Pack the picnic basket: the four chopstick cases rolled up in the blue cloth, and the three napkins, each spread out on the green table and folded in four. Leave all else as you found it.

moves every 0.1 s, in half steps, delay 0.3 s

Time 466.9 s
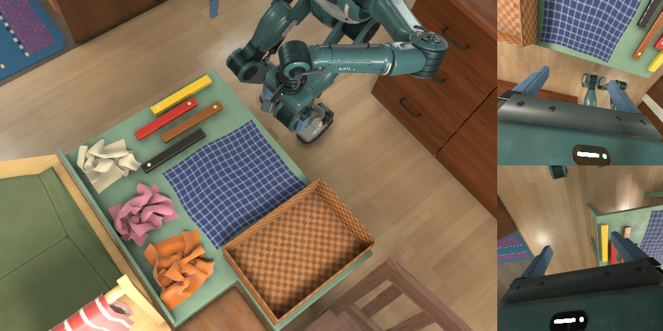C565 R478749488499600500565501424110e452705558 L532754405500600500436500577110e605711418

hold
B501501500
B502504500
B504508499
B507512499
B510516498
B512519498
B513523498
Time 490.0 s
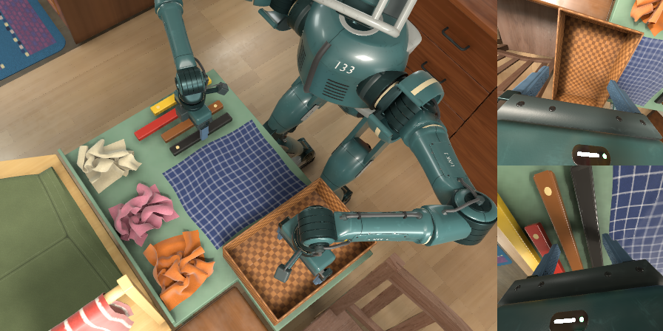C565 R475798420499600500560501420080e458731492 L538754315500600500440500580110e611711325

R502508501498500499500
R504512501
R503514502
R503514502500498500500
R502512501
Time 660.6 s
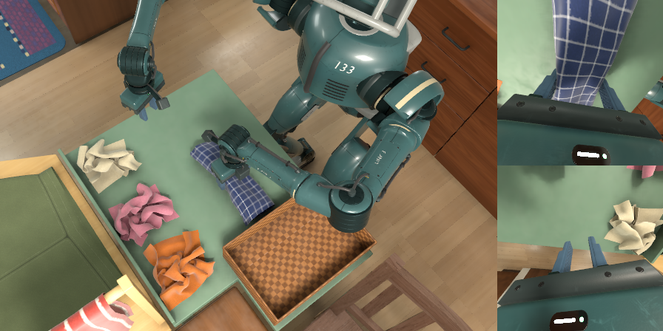C565 R446776417500600500445500416031e459722491 L502797379500600500580500560071e560726335

L507444490500492500500e518472496
L513446485501488498500e522474494
L519458477501484498500e528480488
L522468469500480500500
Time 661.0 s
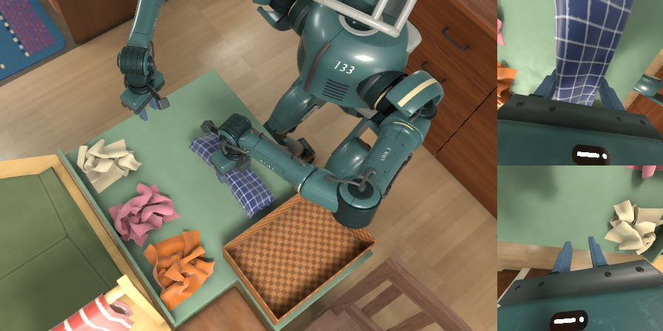C565 R446776417500600500445500416031e459722491 L502784379500600500579501561071e562720335

L528480466500476500500
L528488466500474500500
L526494467500474500500
L526494467500474497500
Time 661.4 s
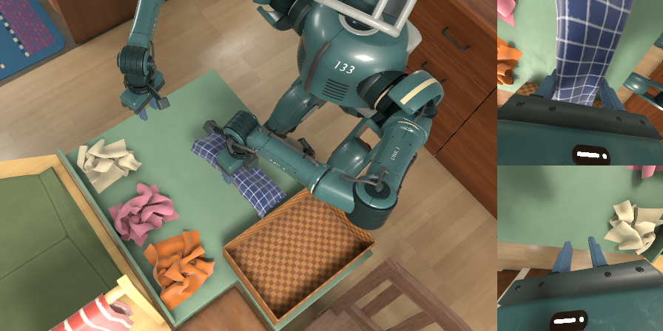C565 R446776417500600500445500416031e459722491 L506775374500600500571500570071e568715332

L526494467500474497500
L526496467500474500500
L526496467500474500500e538496488
L526496467500474500500e537496490
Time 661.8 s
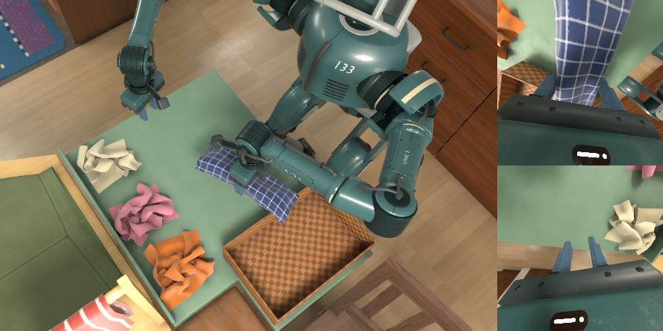C565 R446776417500600500445500416031e459722491 L512773367500600500556500583071e576715328

L525496469500476500500e533498492
L525498469500474500500
L525498469500474500500
L525498469498476499500
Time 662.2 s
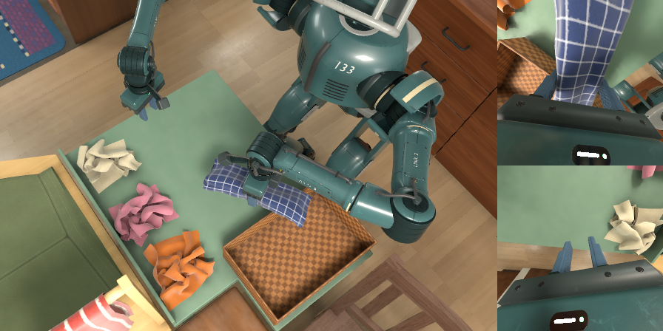C565 R446776417500600500445500416031e459722491 L518772360500600500539500592071e585714326

L525498469500476497500
L525498469501474498500
L524498471500474500500
L524498471500474500500
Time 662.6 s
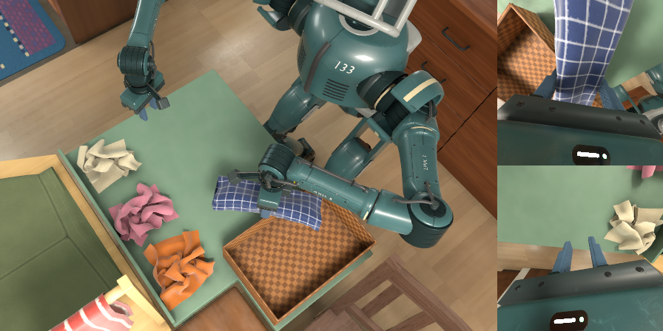C565 R446776417500600500445500416031e459722491 L524772353500600500521500598071e593715324

L524498471500474500500
L524500471500474500500
L523500472500476500500
L522500474500476500500e530500500
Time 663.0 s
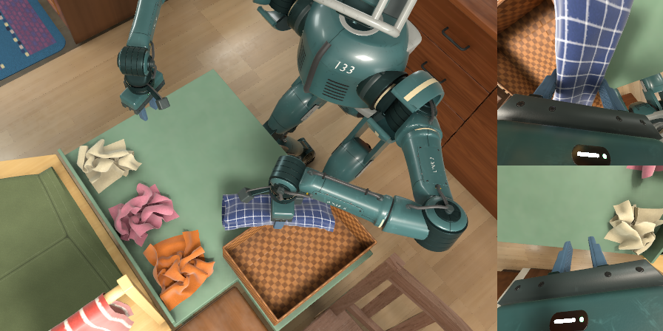C565 R446776417500600500445500416031e459722491 L529772347500600500501500600071e600717323

L523500472498474499500
L523500472498474499500
L523502472500474500500
L523502472500474500500
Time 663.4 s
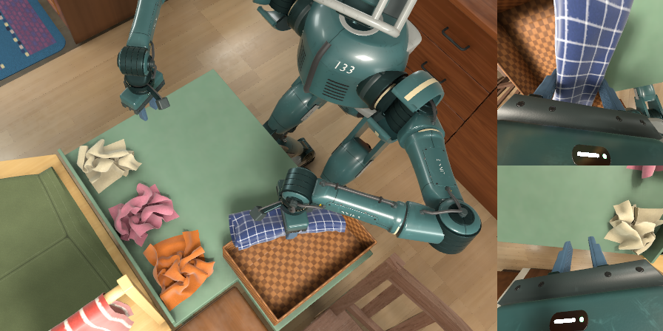C565 R446776417500600500445500416031e459722491 L534772341500600500482500598071e607718322

L524504471500474500500
L524504471500474500500
L525506469500474500500
L525508469500476500500
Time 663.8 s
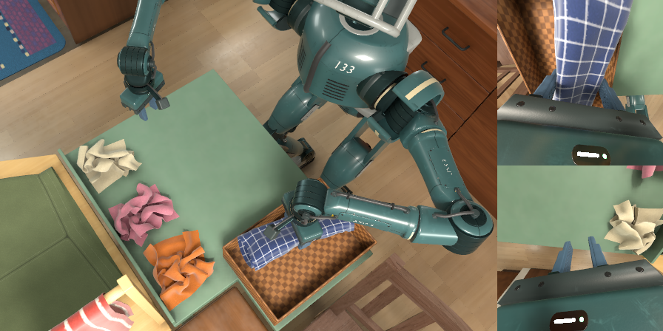C565 R446776417500600500445500416031e459722491 L540773335500600500463500593071e613720322

L521518471500480500500
L517526477500486500500
L511524485498492499500
L506514492
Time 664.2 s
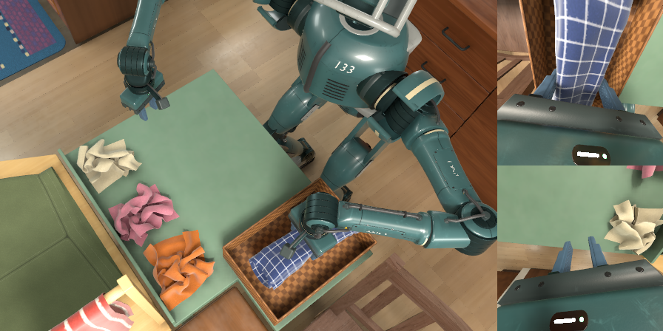C565 R446776417500600500445500416031e459722491 L545774328500600500446500584071e620723322

L502506497500498500500
hold
hold
hold
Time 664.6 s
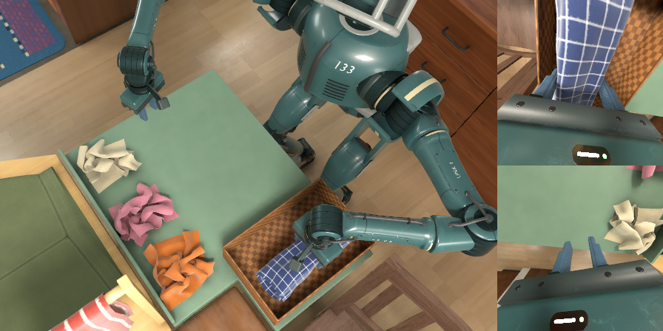C565 R446776417500600500445500416031e459722491 L548779325500600499440501580071e622725323

hold
hold
hold
hold
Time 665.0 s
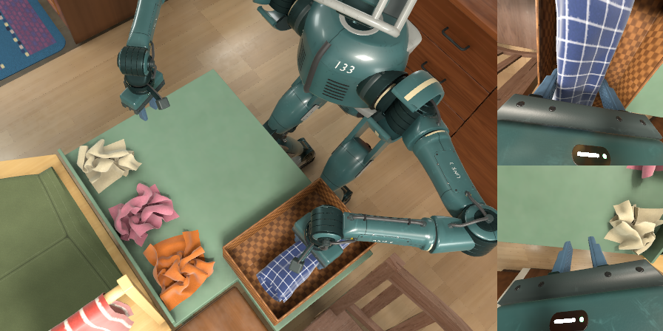C565 R446776417500600500445500416031e459722491 L548779325500600500439500580071e623725323

hold
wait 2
L500498500
hold
hold
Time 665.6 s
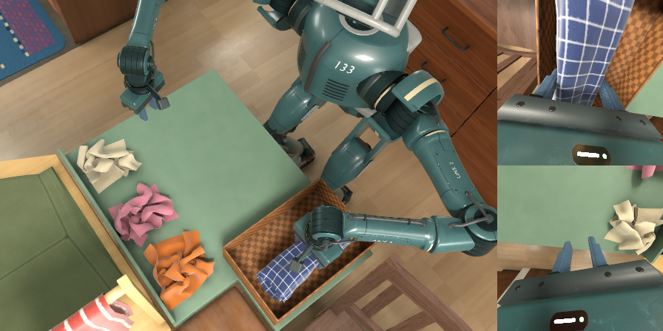C565 R446776417500600500445500416031e459722491 L548779325500600500439500580071e623725323

hold
hold
hold
hold
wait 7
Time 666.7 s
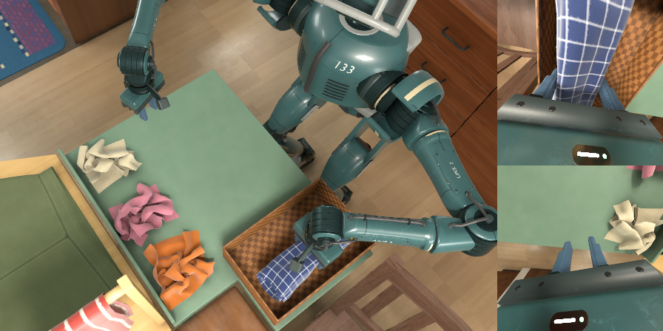C565 R446776417500600500445500416031e459722491 L548779325500600500439500580071e623725323

hold
hold
hold
hold
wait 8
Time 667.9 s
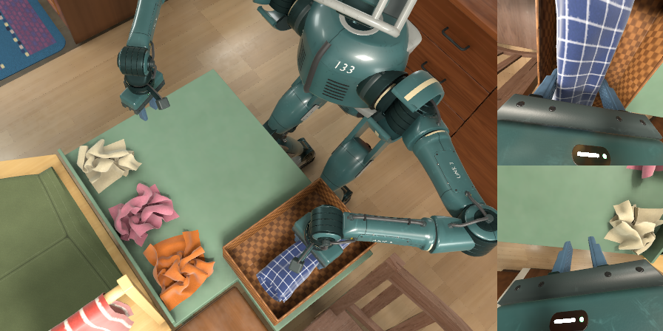C565 R446776417500600500445500416031e459722491 L548779325500600500439500580071e623725323

hold
hold
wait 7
L500502500
L500508500
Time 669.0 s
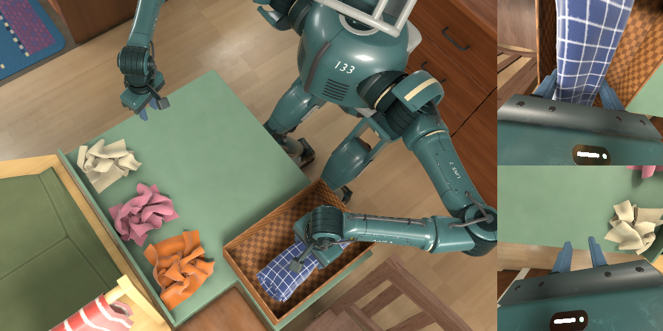C565 R446776417500600500445500416031e459722491 L548779325500600500439500580071e623725323

L500516500
L501522498
L502528497e500502500
L502532497e500502500
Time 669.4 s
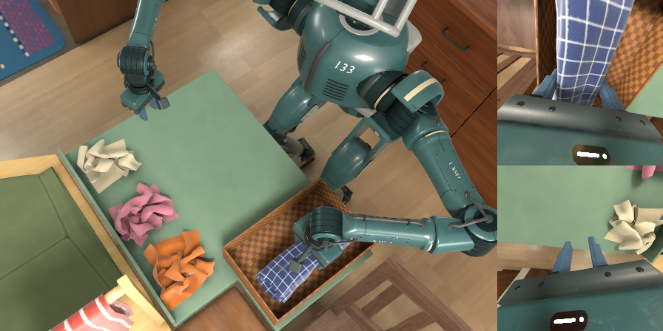C565 R446776417500600500445500416031e459722491 L548781325500600500439500580071e623725323

L501532496
L504534495
L506532492
L507532490
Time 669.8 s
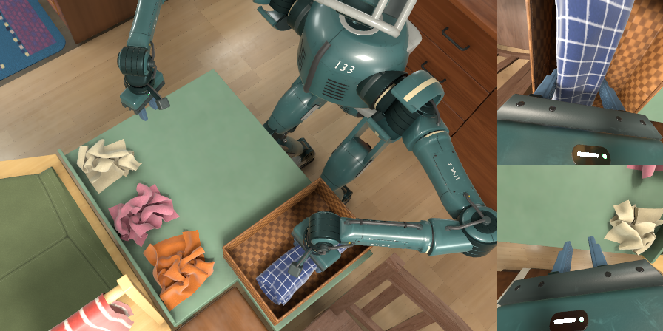C565 R446776417500600500445500416031e459722491 L548787324500600500439500580071e623726322

L507528490
L506522492
L505514494
L504508495
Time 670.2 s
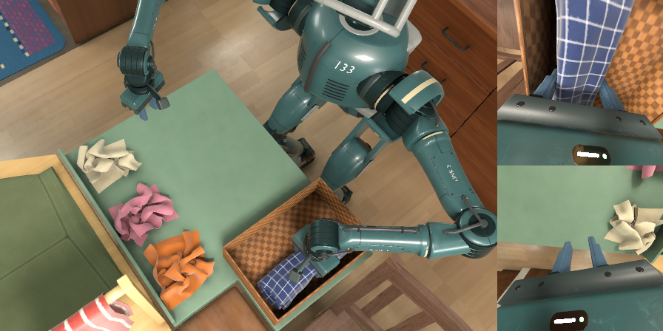C565 R446776417500600500445500416031e459722491 L549795322500600500439500580071e623729322

L501504498
hold
hold
hold
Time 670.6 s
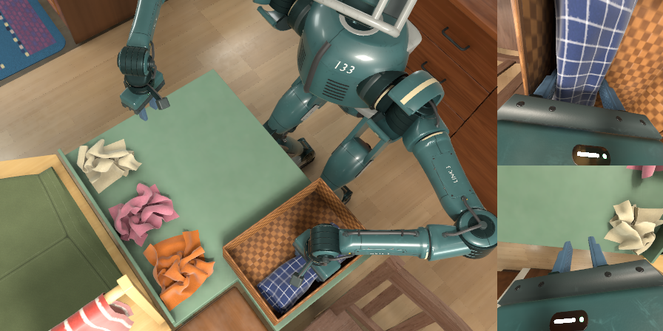C565 R446776417500600500445500416031e459722491 L550798321500600500439500580071e624730322

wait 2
L500500500
L500502500
L500506500
L500506500
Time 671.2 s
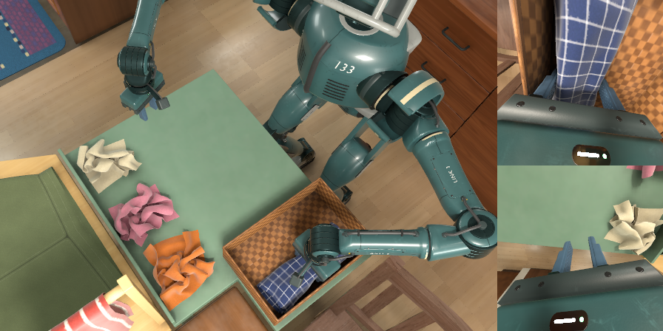C565 R446776417500600500445500416031e459722491 L550798321500600500439500580071e624730322

L500506500
L500506500
L500498500
hold
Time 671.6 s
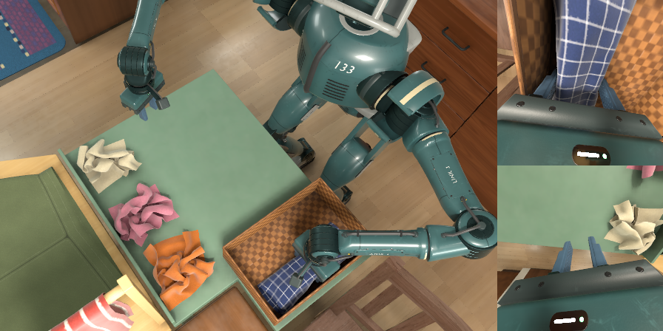C565 R446776417500600500445500416031e459722491 L550799321500600500439500580071e624731322

hold
hold
hold
hold
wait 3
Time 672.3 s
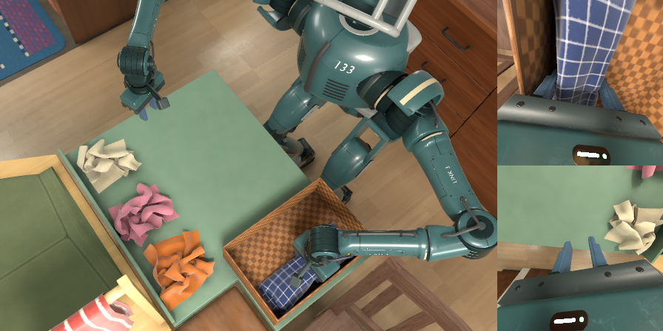C565 R446776417500600500445500416031e459722491 L550799321500600500439500580071e624731322

L500500500500500500510
L499500502500500500504
L500500503500500500505
hold
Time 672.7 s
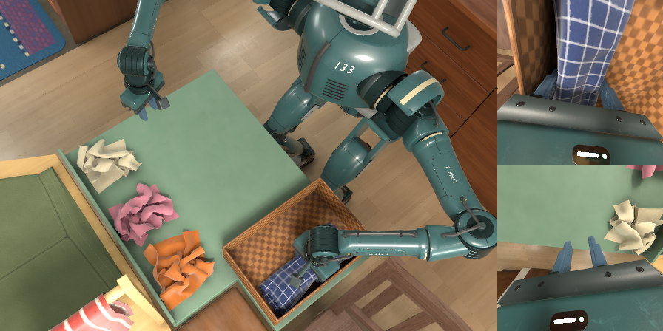C565 R446776417500600500445500416031e459722491 L550799321500600500439500580071e624731322

L500498500
hold
hold
hold
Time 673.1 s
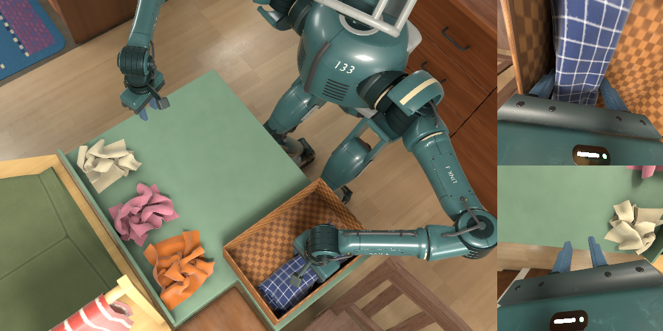C565 R446776417500600500445500416031e459722491 L550799321500600500439500580079e624731322

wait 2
L500496500
L500490500
L500480500
L500472500
L498464499
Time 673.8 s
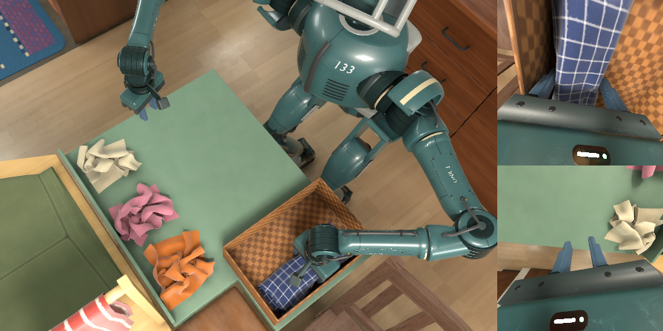C565 R446776417500600500445500416031e459722491 L550799321500600500439500580079e624731322

L498460499
L500458500
L500458500
L499458502
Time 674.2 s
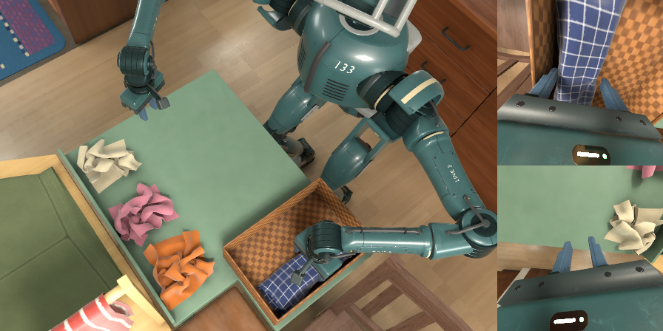C565 R446776417500600500445500416031e459722491 L550792321500600500439500580079e624730322

L497458500
L500458500
L498460499
L494460501
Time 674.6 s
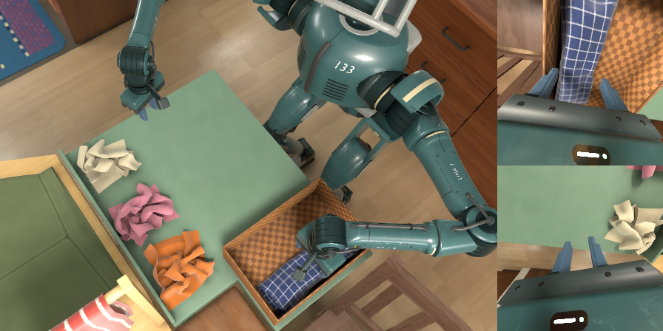C565 R446776417500600500445500416031e459722491 L550783321500600500439500580079e625728323

L489462505e487478501
L481466509
L473472510
L467478511
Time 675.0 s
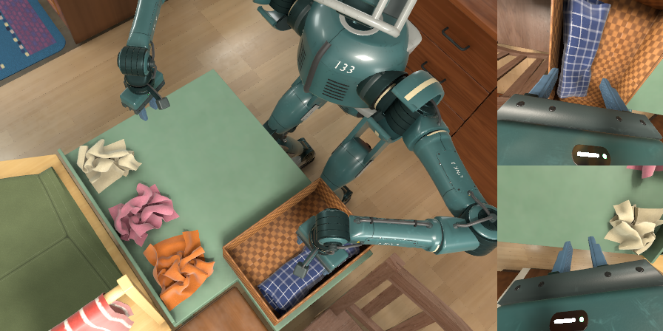C565 R446776417500600500445500416031e459722491 L549774321500600500440500580079e624725323

L465482511
L467486511
L472490512
L480494507
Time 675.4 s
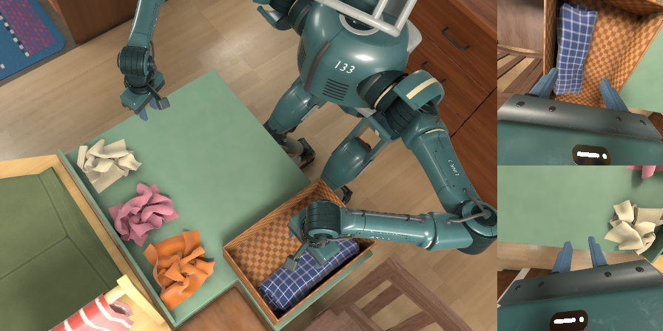C565 R446776417500600500445500416031e459721491 L543768323500600500440500580079e618721323

L488496503
L494498501
hold
hold
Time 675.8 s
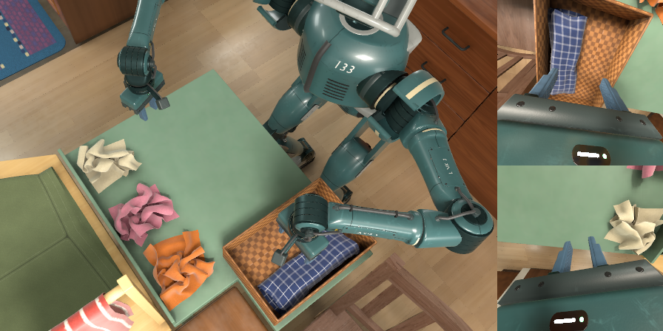C565 R446776417500600500445500416031e459721491 L537766325500600500440500580079e612718322

L493500502500500500497
R500502500500498500497 L485500507500498500500
R500504497500496500500 L472500514500494500494
R501504496500494500500 L461502519500492500486
R500504493500492500500 L451502523500488500500e451482506
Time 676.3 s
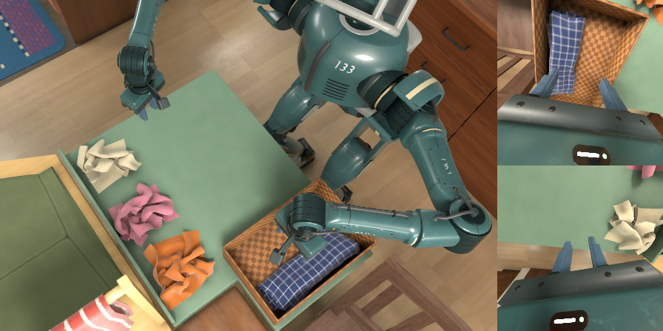C565 R446776417500600500445500416030e459721491 L536766326500600500439500580076e611718322

R500506493500492500500 L444504526500486500492
R502506494500492500500 L441502526500486500500
R502506494500490500497 L443504527500484500494
R502506491500490500500 L442506529500482500500
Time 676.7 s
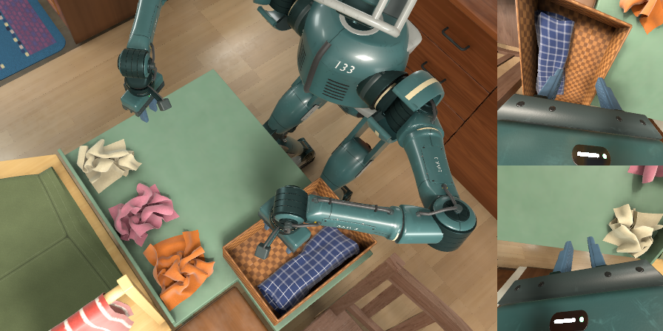C565 R446777416500600500450500414028e459722490 L527766330500600500434500575058e603716323

R502506491500490500500 L443506527500482500494
R503506490500490500500 L443510527502482501500
R503508490500490500500 L444512526500480500495e446494520
R503508490500490500500 L444518526500478500500e445496521
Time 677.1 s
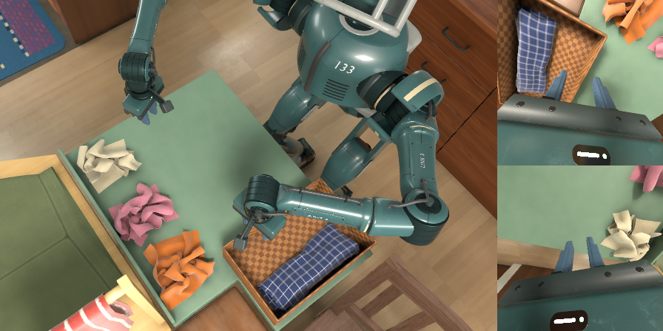C565 R447778414500600500455500411025e459723488 L516767335501600500426500567048e590714325

R503508490500490500497 L444520526499476502496e446502523
R504506488500490500500 L447526525499476502500e449508522
R505506486500490500500 L448528527500476500496e448512524
R505506486500490500500 L449530525500478500500e449512525
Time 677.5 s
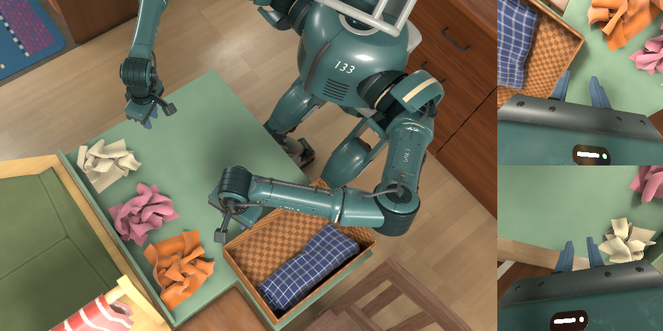C565 R447780412500600500463500407025e459723486 L502770341501600501415500553033e577713329

R504510488500490500500 L451532523499478502496
R504510488500490500500 L452534522499480502500
R505510486500488500497 L450536521500482500497
R505512486500488500500 L451540519500486500500
